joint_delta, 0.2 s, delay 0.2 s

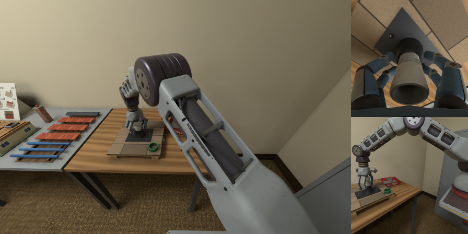R joints -38 55 66 0 57 -99, 848 439 899, 2 2 -100, -72 69 0, 62, tips 19 -39 146, 18 38 146, -18 36 146, -18 -35 146. Torso joints 420. Base. Camera 294 191 1406, 80 1 -60, 1 -100 0

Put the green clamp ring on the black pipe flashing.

R500469486500545500494t500504500i500497501m500501500r500499501 B500500500
